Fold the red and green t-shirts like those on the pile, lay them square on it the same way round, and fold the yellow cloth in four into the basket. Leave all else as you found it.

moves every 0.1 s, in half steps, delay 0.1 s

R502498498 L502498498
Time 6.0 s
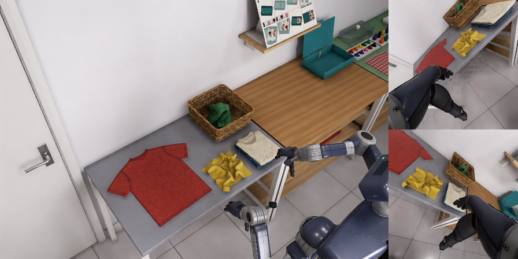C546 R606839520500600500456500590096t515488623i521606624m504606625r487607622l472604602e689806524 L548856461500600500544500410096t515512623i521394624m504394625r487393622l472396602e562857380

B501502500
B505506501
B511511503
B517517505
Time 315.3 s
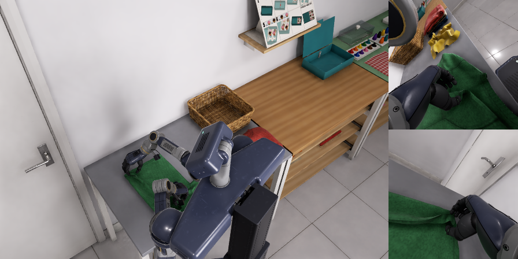C546 R417885547482597485409478465031t515524624i521569625m504570625r488570622l472572609e506840515 L480884501491600499428492431030t515476624i521431626m504431625r488431621l473428609e467857414

hold
hold
hold
R500498496502500496500 L500498498502500498500
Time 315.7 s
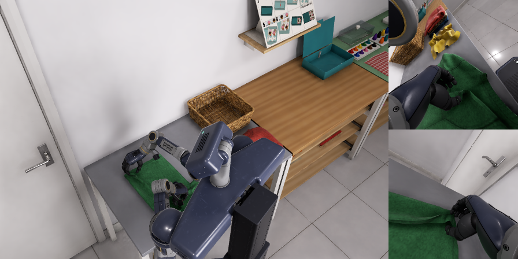C546 R417885547483597486409479465031t515524624i521569625m504570625r488570622l472572609e506840515 L480884501491600498428492431030t515476624i521431626m504431625r488431621l473428609e467857414

R498496494504498492500 L496496496504502494500
R496494494506496488500 L490494492506502488500
R492492492511496482500 L486492487509504482500
R490492488515496477500 L483492485513504478500
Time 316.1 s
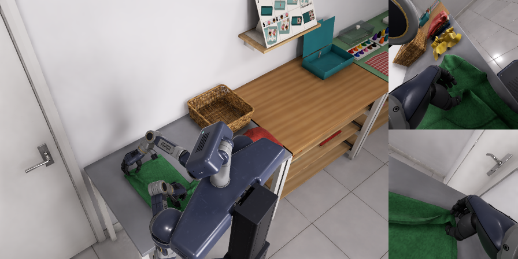C546 R416884546494600492408492462031t515524624i521569625m504570625r488570622l472572609e503837516 L478882500502600504426504433030t515476624i521431626m504431625r488431621l473428609e468857412

R490494488515496475500 L481496485513504478500
R494502492509496484500 L486508487509504486500
R500506498504498494500 L494518492
R506508502 L502518500
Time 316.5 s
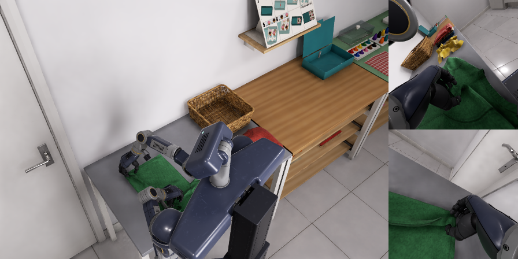C546 R415885545505600498408504460031t515524624i521569625m504570625r488570622l472572609e499834517 L476884498510599510426514435030t515476624i521431626m504431625r488431621l473428609e470858408

R510506504 L510514506
R516504507 L516508509500500500500
R520500511 L520502511
R520500513 L521500515
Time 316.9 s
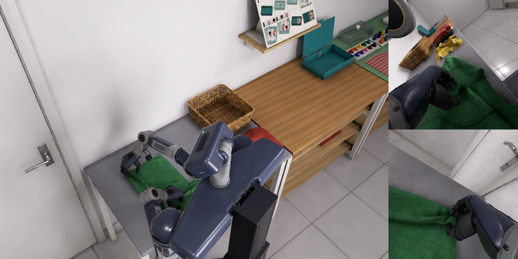C546 R418886547505600498408503460031t515524624i521569625m504570625r488570622l472572609e501835517 L478886500510599509426514434030t515476624i521431626m504431625r488431621l473428609e470858409

R520502511 L523500515
R522500511 L524498513
R522500513 L524498513
R520500511 L524498513
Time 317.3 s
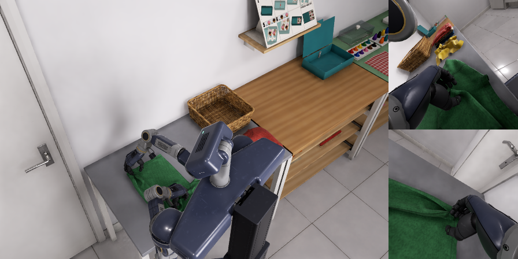C546 R422886550504600498408503460031t515524624i521569625m504570625r488570622l472572609e503836518 L483886503510599509426514434030t515476624i521431626m504431625r488431621l473428609e469858411

R520500511 L521498515
R520500511 L521500515
R520500511 L522498513
R518494511 L522492513
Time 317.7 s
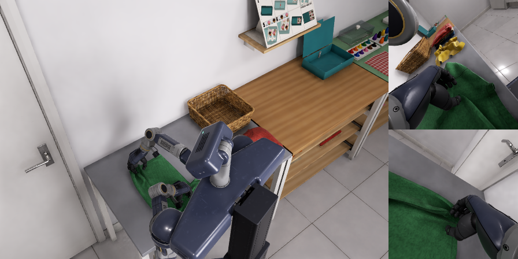C546 R426886553505600498408503460031t515524624i521569625m504570625r488570622l472572609e505838519 L488886507510599509426514434030t515476624i521431626m504431625r488431621l473428609e468857413

R516486509 L518488511
R512484506 L512486508
R508484502 L508484506
R504486500 L506486504
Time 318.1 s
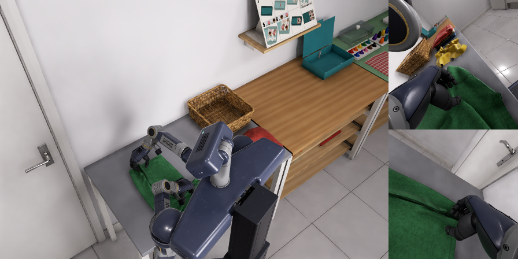C546 R429884555504600498408503460031t515524624i521569625m504570625r488570622l472572609e507838519 L491883509510599509426514434030t515476624i521431626m504431625r488431621l473428609e467857416

R502490500 L502490500
hold
R502496498 L500498498
hold
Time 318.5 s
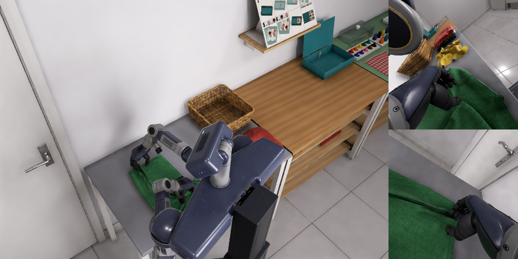C546 R429882555505600498408503460031t515524624i521569625m504570625r488570622l472572609e507838520 L491882510510599509426514434030t515476624i521431626m504431625r488431621l473428609e466856417

hold
R498498496500500502500
R494496496498500504500
R488492494498500506500
R484490491498502510500
R480490487496502512500
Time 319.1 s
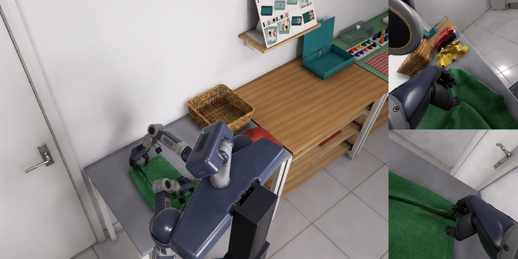C546 R427881554501600497408500460031t515524624i521569625m504570625r488570622l472572609e506838519 L491882510510599509426514434030t515476624i521431626m504431625r488431621l473428609e466856417

R477492485493502514500
R475494485493502514500
R477498483495502514500
R477500483495502514500
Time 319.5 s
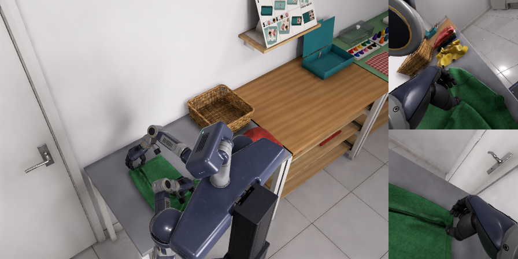C546 R421880551491599492408489462031t515524624i521569625m504570625r488570622l472572609e506838517 L491882510510599509426514434030t515476624i521431626m504431625r488431621l473428609e466856417

R477500483495502514500
R477498481495502514500
R477500483496502512500
R480510487
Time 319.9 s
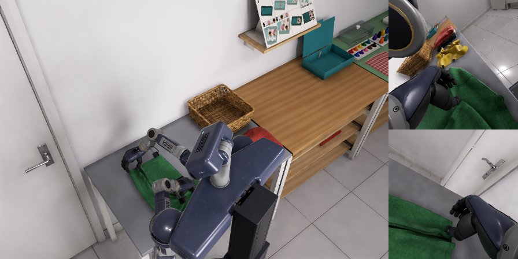C546 R416880548481598489409478464031t515524624i521569625m504570625r488570622l472572609e505839515 L491882510510599509426514434030t515476624i521431626m504431625r488431621l473428609e466856417

R484518489
R492522494500500502500
R498522496
R502516498
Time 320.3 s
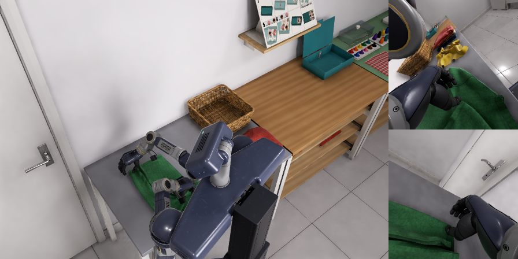C546 R413885546479597488410476464031t515524624i521569625m504570625r488570622l472572609e504839515 L491882510510599509426514434030t515476624i521431626m504431625r488431621l473428609e466856417

R502508498
hold
hold
hold
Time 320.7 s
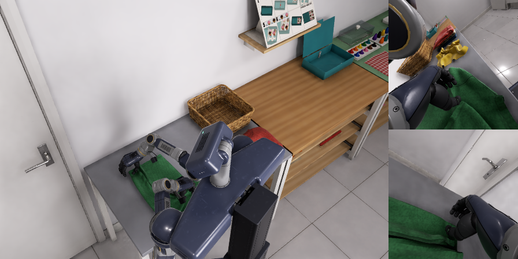C546 R413887546479597488410476464030t515524624i521569625m504570625r488570622l472572609e504838515 L491882509510599509426514434030t515476624i521431626m504431625r488431621l473428609e466856417

hold
R500500498
Rt499501501
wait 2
R502500498
R500502496
R496500492
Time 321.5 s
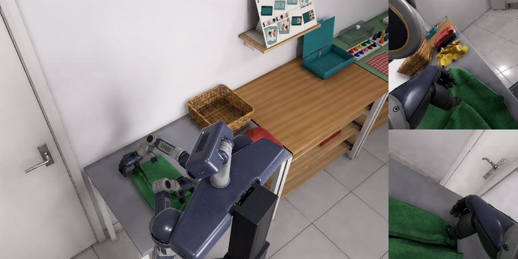C546 R412887546479597488410476464029t515525625i521569625m504570625r488570622l472572609e504838515 L491882509510599509426514434030t515476624i521431626m504431625r488431621l473428609e466856417

R492500490t500499499
R490500490
R490498490
R490498490t500499500
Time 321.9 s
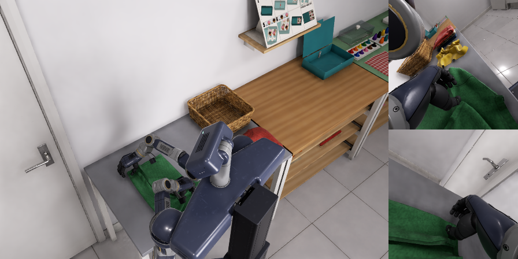C546 R410887544479597488410476464030t515525624i521569625m504570625r488570622l472572609e503838515 L491882510510599509426514434030t515476624i521431626m504431625r488431621l473428609e466856417

R492498490
R492496490
R492496490
R490498490
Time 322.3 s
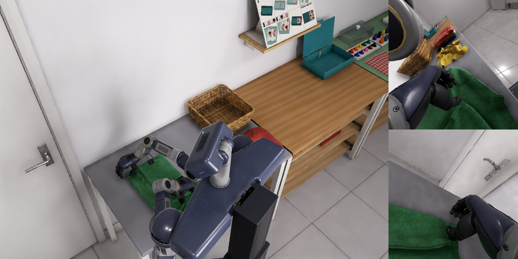C546 R408887542479597488410476464030t515524624i521569625m504570625r488570622l472572609e502838514 L491882509510599509426514434030t515476624i521431626m504431625r488431621l473428609e466856417

R492498492
Rt501499501
hold
hold
hold
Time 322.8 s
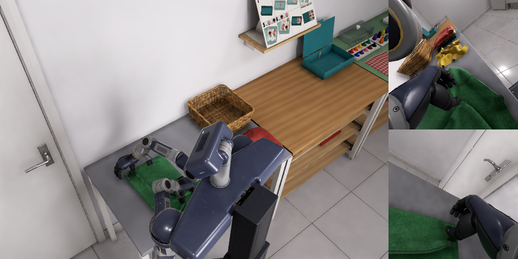C546 R407886542479597488410476464031t515523625i521569625m504570625r488570622l472572609e501837514 L491882509510599509426514434030t515476624i521431626m504431625r488431621l473428609e466856417

R502492498500500498500t500505500i500496500m500496500r500496500l500496500 L494498494t500496500i500504500m500503500r500503500l500504500
R502484498502500496500t500506499i500498500m500499500r500494500l500495500 L482494487498498502500t500495499i500502499m500501500
R502470498504500492500t501513497i500495499m500498500l500495500 L467488475496498506500t501488498i499506499m500502500
R504460498504500488500t500504499i500499500r500496500l500496500 L453482466494496508500t500497500i500502500m500500501r500501500
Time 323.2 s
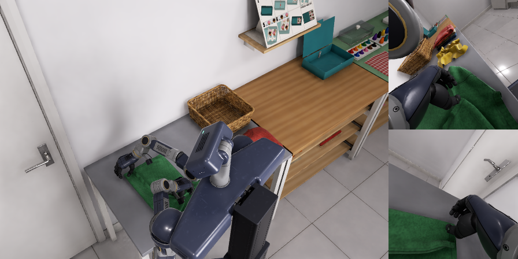C546 R408883542482598489409479464021t516531624i521566625m504568625r488565622l472567609e501837514 L487881507508599508426511434021t515470624i521435625m504433625r488433621l472432609e466857415

R508454500505500486500t500507498i500496499m500498499 L440478458494492506500t501493498i500505499m500502499
R514458501504500488500t499497501i500501500m500500501 L432476453494490504500t500505501i500499500m500502500
R522464501506500490500t499495501m500499500r500503500l500503500 L430474451496486504500
R530472501506500490500 L430470453496482504500i500497501
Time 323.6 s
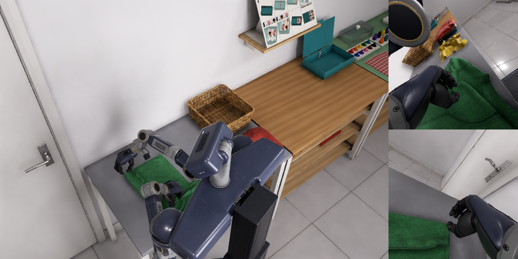C546 R412874543492599494408490463020t515531624i521565625m504566625r488564622l472566609e501836515 L470875496504600505433506426021t515471624i521436625m504435625r488434621l473432609e468857411

R538476501506500492500i500500501m500499500 L430468453496478502500
R544478500506500494500 L428468453498474502500
R550480498504500494500 L426472453498472502500
R554484496 L426478455498472502500
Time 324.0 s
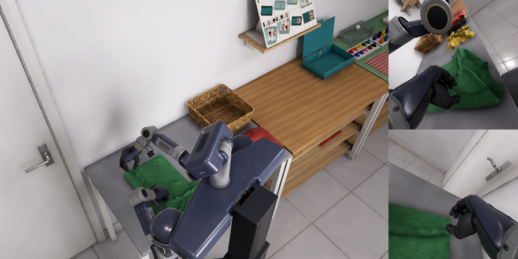C546 R422869543496600498407496463022t515529624i521565626m504566625r488566622l472568609e505840514 L454869486502600504449505414022t515472624i521435625m504435625r488434621l473432609e470858407

R558488490502498498500 L421484461498472500500
R563490484502496498500 L419488467498474500500
R565494477500494498500 L415492479498478500500
R567496469498490500500 L412494491500480502500
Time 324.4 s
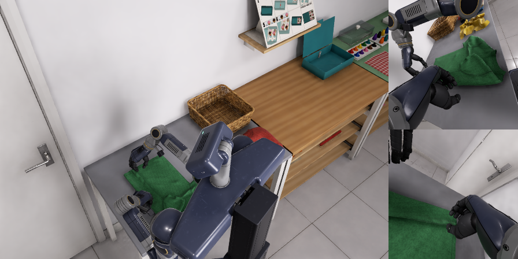C546 R433868540497600499408496461022t515529624i521565626m504566625r488566622l472568609e513847510 L438867480502600503464504407022t515472624i521435625m504435625r488434621l473432609e467858408

R570496461498486500500 L412496505500480502500
R572496451500484500500 L415496517500480500500
R570498443500484498500 L429496533500482500500
R567500437500486498500 L444498548500484502500
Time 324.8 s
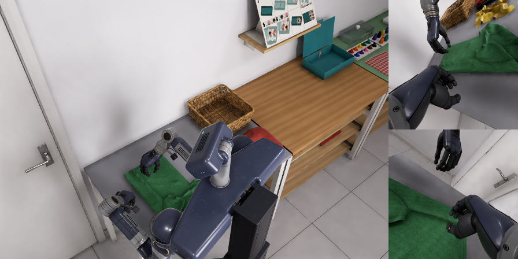C546 R449867530497600499413496451022t515529624i521565626m504566625r488566622l472568609e523853503 L420866484502600504478504403022t515472624i521435625m504435625r488434621l473432609e458855414

R561500430498486500500 L452500560500486502500
R559502428498484500500 L453498566500488502500
R553504434500484498500 L457498564500490502500
R542504444500488498500 L462498555502492502500
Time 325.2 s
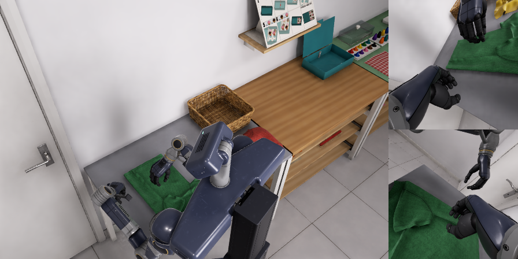C546 R462868514497600499419497441022t515529624i521565626m504566625r488566622l472568609e533857494 L408866499501600503488503401022t515472624i521435625m504435625r488434621l473432609e449850422

R530504459498492500500 L474498539
R519502475 L485498523
R508500488 L496500512500498500500
R502500496500498498500
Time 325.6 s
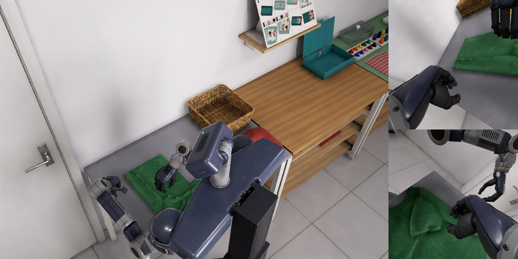C546 R465868509497600498421496439022t515529624i521565626m504566625r488566622l472568609e537858490 L404866504501600503489503401022t515472624i521435625m504435625r488434621l473432609e445848426

R502500498
R502500498500500500500
L502498498
hold
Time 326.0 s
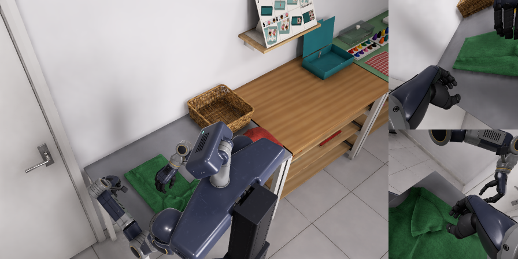C546 R466868509497600498421497439022t515529624i521565626m504566625r488566622l472568609e537858490 L405866504501600503489503401022t515472624i521435625m504435625r488434621l473432609e446848426

hold
R502500500
R502500502
hold
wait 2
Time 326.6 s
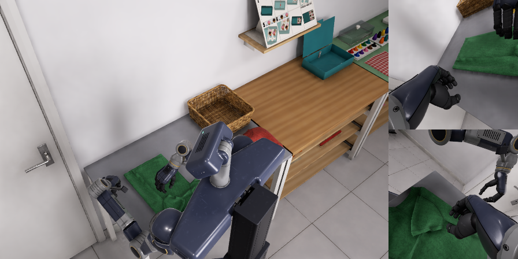C546 R466869509497600498421497439022t515529624i521565626m504566625r488566622l472568609e537858490 L405866504501600503489503401022t515472624i521435625m504435625r488434621l473432609e446848426

B500500497
B500500486
B500500471
B500500457
B500500446
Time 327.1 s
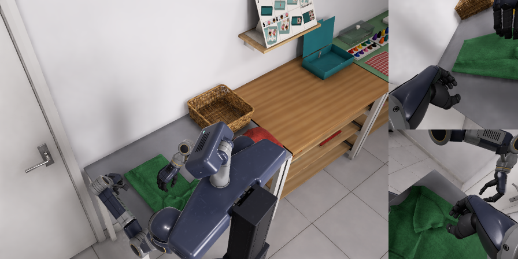C546 R470869513497600498417497444022t515529624i521565626m504566625r488566622l472568609e542858489 L409866511501600503483504401022t515472624i521435625m504435625r488434621l473432609e445848432

B500500437
B500500431
B500500429
B500500430
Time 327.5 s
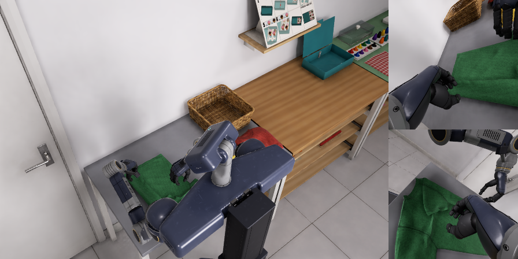C546 R490869523497600499407497464022t515529624i521565626m504566625r488566622l472568609e553858485 L430866535502600503462503408022t515472624i521435625m504435625r488434621l473432609e447848448

B500500434
B500500442
B500500454
B500500467
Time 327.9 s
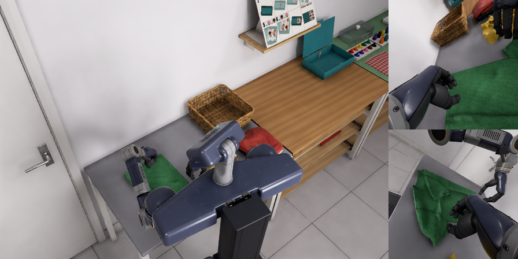C546 R506869528496600499402496479022t515529624i521565626m504566625r488566622l472568609e562858479 L448866549502600502447503415022t515472624i521435625m504435625r488434621l473432609e452848462

B500500481
hold
hold
hold
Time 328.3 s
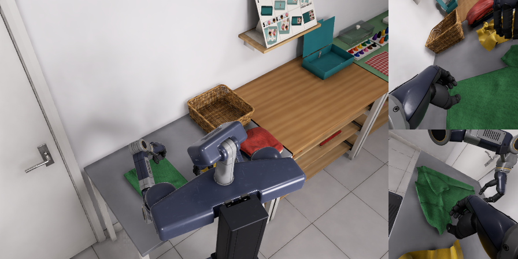C546 R510869528496600499401496484022t515529624i521565626m504566625r488566622l472568609e564858478 L454866552502600502443503418022t515472624i521435625m504435625r488434621l473432609e453848464

hold
hold
R500502498500498500500 L500502504
R500504498500494500500 L500506510500502500500
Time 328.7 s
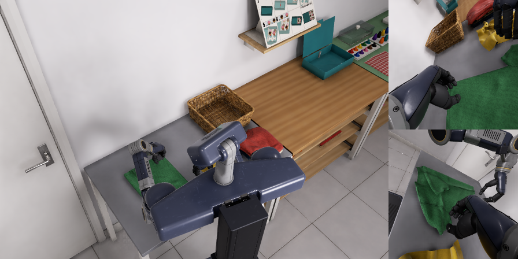C546 R510869528497600499401497483022t515529624i521565626m504566625r488566622l472568609e564858478 L454866553502600502444503418022t515472624i521435625m504435625r488434621l473432609e453847465

R500510498500486500500 L499514522500504500500
R500516500500480500500 L499520534500504500500
R498520502500476500500 L498526544502506500500
R498522500500474500500 L496528548502506500500
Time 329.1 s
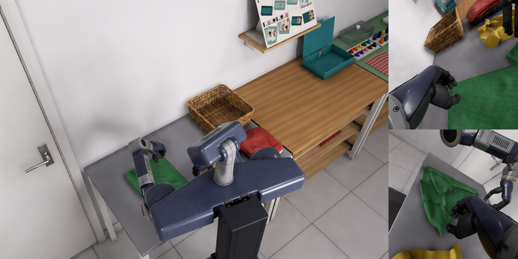C546 R510872529497600499405497470022t515529624i521565626m504566625r488566622l472568609e563857480 L453871560503600502440503420022t515472624i521435625m504435625r488434621l473432609e452844469

R498522498500472500500 L496530550502506502500
R498522498500472502500 L498528548502506502500
R500520498500476500500 L498526544502506500500
R500516500500480500500 L497522536502504500500
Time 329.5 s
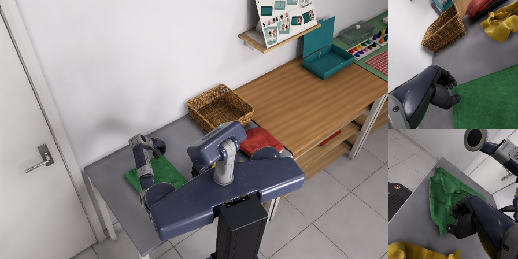C546 R509877529497600498413496451022t515529624i521565626m504566625r488566622l472568609e562857483 L452878571502600502437503423022t515472624i521435625m504435625r488434621l473432609e450837478

R498512500502484500500 L499514526
R498506498500490500500 L499508514502502500500
R500502496500496500500 L500502504
hold
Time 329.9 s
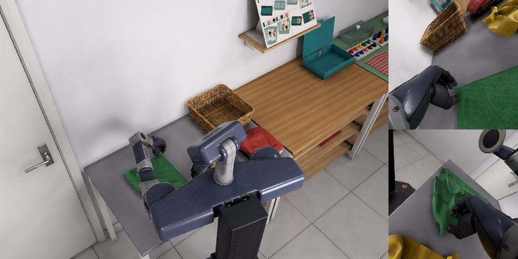C546 R509879529497600498417496444022t515529624i521565626m504566625r488566622l472568609e562856485 L452880575502600503435504424022t515472624i521435625m504435625r488434621l473432609e450834481

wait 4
L502498498
hold
hold
hold
R500502500 L500502500
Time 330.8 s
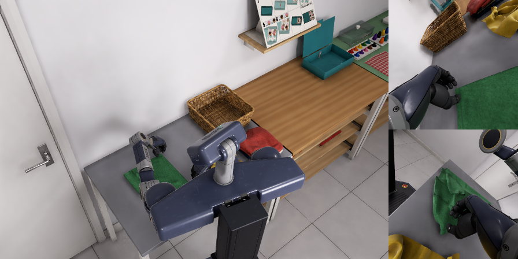C546 R509879529497600498417496445022t515529624i521565626m504566625r488566622l472568609e562856485 L452880575502600503436504424022t515472624i521435625m504435625r488434621l473432609e450834481

R502506500 L500506500
R502510500 L500508500
R502514500 L500512498
R502516502 L500514498
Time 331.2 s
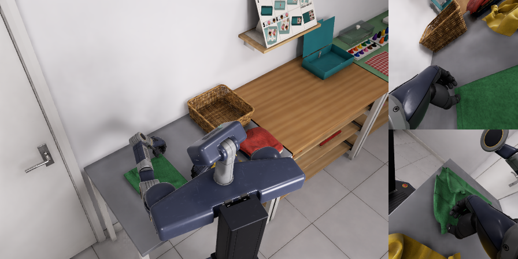C546 R509882529497600498417496445022t515529624i521565626m504566625r488566622l472568609e562857484 L452882576502600503436504424022t515472624i521435625m504435625r488434621l473432609e450833482

R502516502 L500514498
R502516500 L500512500
R504514500 L500512500498500500500
R504514502 L500514500
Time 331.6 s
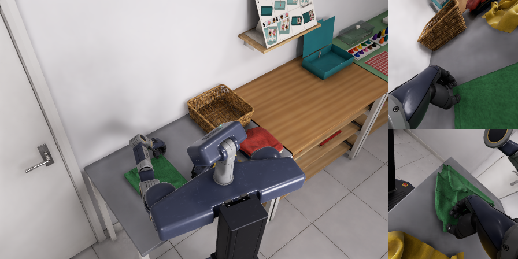C546 R510885530497600498417496444022t515529624i521565626m504566625r488566622l472568609e563857484 L452886576503600502435503424022t515472624i521435625m504435625r488434621l473432609e450833482

R502514502 L500512500
R502512500 L500510500
R502508500 L500506498
hold
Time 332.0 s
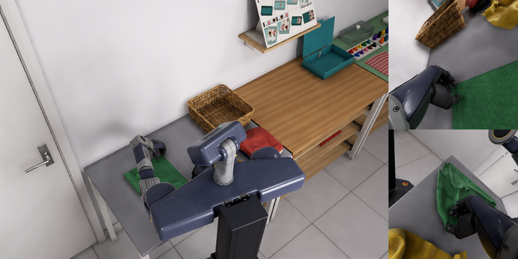C546 R510888530497600498417496444022t515529624i521565626m504566625r488566622l472568609e563857483 L452888576503600502435503424022t515472624i521435625m504435625r488434621l473432609e450832483

hold
hold
R500502498 L502502498
R500504498
R500506498 L500502498
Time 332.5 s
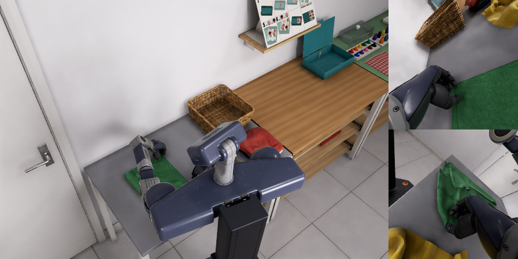C546 R510888530497600498417497445022t515529624i521565626m504566625r488566622l472568609e563857483 L452889576502600502435503424022t515472624i521435625m504435625r488434621l473432609e450832483

R500506498 L500504498
Rt501499501 L500504498
L502506496t499500500
hold
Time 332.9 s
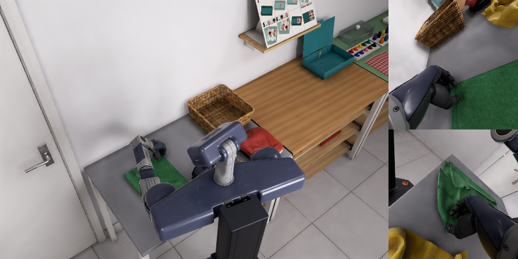C546 R510889530497600498417497445021t515529624i521565626m504566625r488566622l472568609e563857483 L452889576502600502436503424022t515472624i521435625m504435625r488434621l473432609e450831484

hold
L500506498
Rt501498500 L500508498m500499500
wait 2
L500508496500502500500
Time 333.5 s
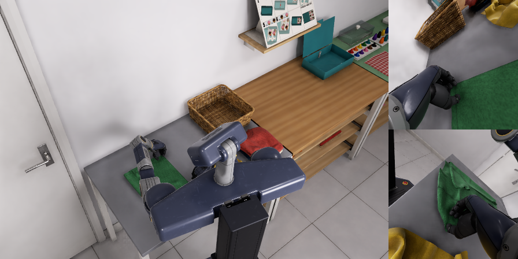C546 R510889530497600498417497444022t515529624i521565626m504566625r488566622l472568609e563857483 L452889577502600502436503424022t515471624i521435625m504434625r488434621l473432609e450831484

Lt500501501
L502506496500500500500
hold
Rt501498501i500501499
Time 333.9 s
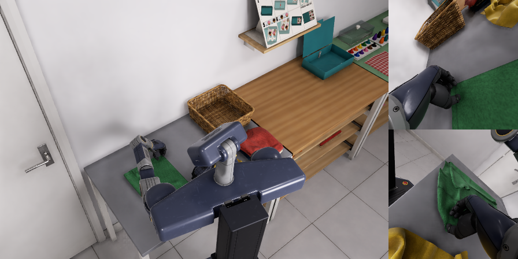C546 R510889530497600498417497444022t515529624i521565626m504566625r488566622l472568609e563857484 L452889577502600503435503424022t515472625i521435625m504434625r488434621l473432609e450831484

R500504498t500503501i500494500m500495500r500494500l501494500 L500508494t500494500i500505500m500505500r500504500l500505500
R498504496t500504500i500495500 L498508492
R496504496t500505500i500495500m500495500r500494500l500494500 L496508492t500494500i500505500m500505500r500504500l500505500
R494504494t500506500i500494500m500495500r500494499l500495500 L496508492t500494500i500505500m500505500r500504500l500505500
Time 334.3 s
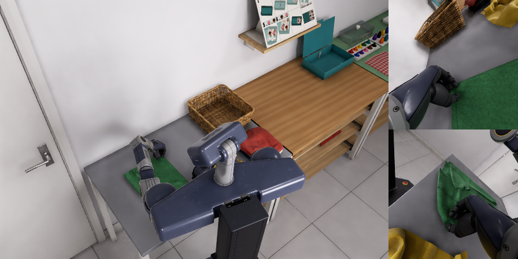C546 R510889530497600498417497445014t515532624i521560626m504561625r488560622l473562609e563857483 L451889576502600503435503424012t515466625i521439625m504439625r488438621l472437609e450832483

R494504494m500495500r500494500l500495500 L498508492t500494500i500505500m500505500r500504500l500505500
R494504494t500505500i500494500m500495500r500495500l500494500 L498508492t500494500i500506500m500505500r500504500l500505500
R496506494t501506500i500493500m500495500r500495500l500494500 L496506492t500494500i500506500m500505500r500504500l500505500
R496506494t501506500i500493499m500495500r500494500l500494500 L496506492t501493499i500506499m500505500r500504500l500505500
